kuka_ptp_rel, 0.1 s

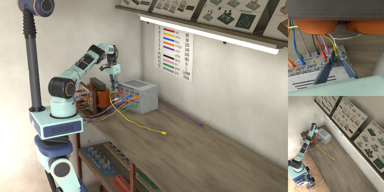R joints -35 68 32 40 -34 75 41, 535 490 129, 8 0 -100, -27 96 -2, 12. Torso joints 423. Base. Camera -510 -1988 966, 43 84 -31, 89 -46 -1

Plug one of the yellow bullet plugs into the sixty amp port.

PTP_REL {A1 -0.90, A2 2.01, A3 -0.11, A4 -4.49, A5 0.03, A6 1.89, A7 -1.48}
GRIP(0.0)
